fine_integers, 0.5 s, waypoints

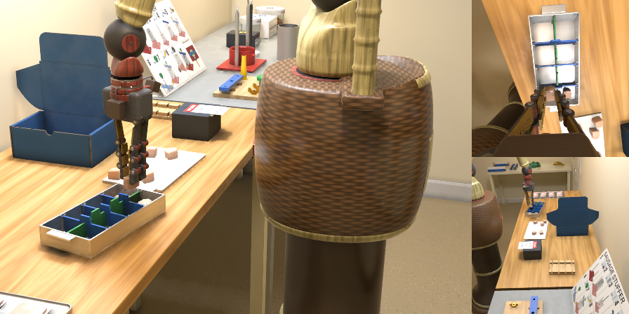R 439 216 111, 0 -2 -100, 92 -39 1, 21. Camera 51 1584 673, 11 -93 -35, -99 -13 1
43916,21600,11057,26091,17235,-107,2057

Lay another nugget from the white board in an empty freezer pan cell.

44185,24932,9047,26052,17451,-23,2013
